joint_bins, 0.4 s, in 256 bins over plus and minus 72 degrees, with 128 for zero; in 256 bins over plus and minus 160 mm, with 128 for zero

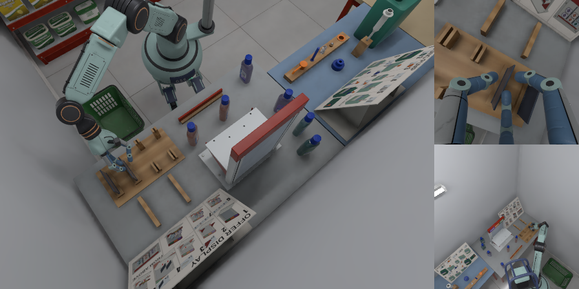R joints 53 26 79 51 64 2, 493 -380 112, 56 21 -80, 28 -96 -5, 32, tips 0 -24 147, 21 12 146, -21 12 146. Torso joints 86. Base. Camera 854 -183 975, -31 15 -94, 41 91 1

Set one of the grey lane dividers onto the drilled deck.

129 131 126 128 128 125 57 128 128 128 128 128 128 128 128 128 128 128 128 128
